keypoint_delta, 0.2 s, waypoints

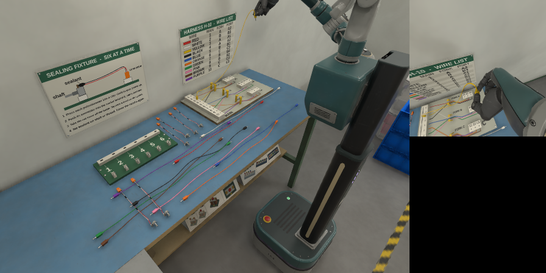R 262 394 1435, -53 81 -25, -14 21 97, 0, tips 18 36 106, 18 56 108, 6 45 63, -10 44 55, -22 42 51. Base. Camera 1608, -1 65 76, 100 1 0

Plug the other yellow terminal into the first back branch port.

R490531560499502505501500496t502516491i503485490m500500500r500500500l501499500 B500500500
